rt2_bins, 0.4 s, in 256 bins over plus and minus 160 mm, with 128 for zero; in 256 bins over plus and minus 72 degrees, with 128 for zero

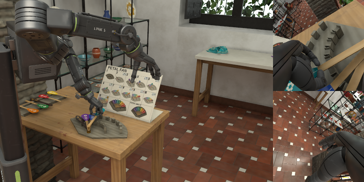R 337 -451 1299, 0 0 -100, 100 0 0, 81, tips 13 -10 103, 18 89 104, 3 90 105, -11 90 102, -24 88 86. L 375 87 899, -8 -6 -99, -70 71 2, 4, tips 14 -27 90, 15 -49 92, 6 -38 52, -8 -36 47, -18 -35 43. Base. Camera -235 -1300 1639, 50 79 -36, 85 -53 2

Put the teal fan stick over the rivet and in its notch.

0 128 128 128 128 128 128 0 128 128 128 128 128 128 128 128 128 128 128 128 128 128 128 128 128 125 128 128 128 255 128 128 128 128 128 128 128 128 128 128 128 128 128 128 128 128 128 128
